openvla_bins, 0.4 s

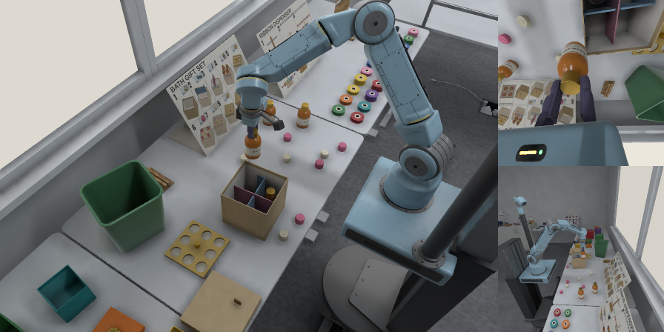R 7 -98 1155, -1 65 76, -37 71 -60, 27. Base. Camera 1093, 1 -65 -76

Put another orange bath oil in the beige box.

122 165 96 128 128 128 2 128 128 128
